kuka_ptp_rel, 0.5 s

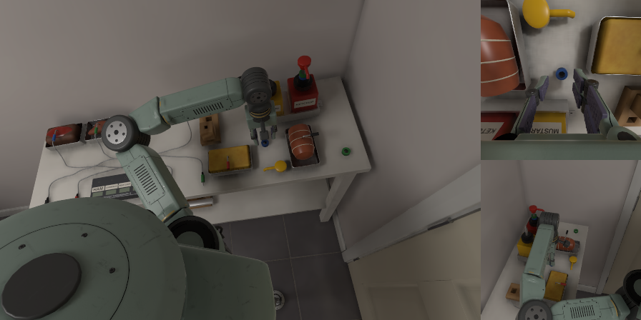R joints -50 103 76 119 72 95 92, 620 -87 55, 0 0 -100, -27 96 0, 44. Torso joints 608. Base. Camera 187 -209 837, 39 21 -90, 17 -97 -16

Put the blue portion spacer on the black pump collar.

PTP_REL {A1 -0.35, A2 -1.90, A3 3.45, A4 2.23, A5 3.77, A6 -2.28, A7 -0.79}
GRIP(36.7)
